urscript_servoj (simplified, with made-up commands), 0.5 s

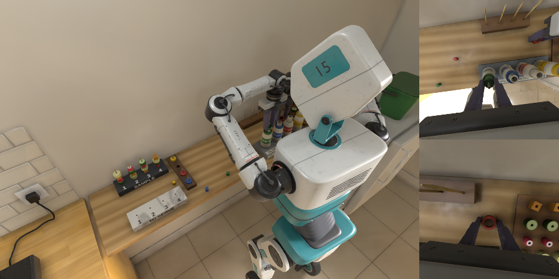R joints 108 38 -121 83 -73 73 -143, 532 -251 -16, 0 0 -100, 3 -100 0, 47. L joints 115 8 -93 92 -65 89 -90, 385 -33 131, 0 0 -100, 12 -99 0, 28. Torso joints 360. Base. Camera -282 566 921, 65 -28 -71, -43 -90 -4
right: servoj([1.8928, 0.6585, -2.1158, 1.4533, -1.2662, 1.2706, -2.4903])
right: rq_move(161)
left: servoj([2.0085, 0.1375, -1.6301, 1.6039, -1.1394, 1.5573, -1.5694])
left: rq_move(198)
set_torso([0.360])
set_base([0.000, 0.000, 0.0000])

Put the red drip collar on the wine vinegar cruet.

right: servoj([1.9244, 0.6694, -2.1039, 1.4757, -1.2576, 1.3015, -2.4796])
right: rq_move(196)
left: servoj([2.0299, 0.1452, -1.6085, 1.5894, -1.1178, 1.5895, -1.5807])
left: rq_move(165)
set_base([0.000, 0.000, 0.0001])
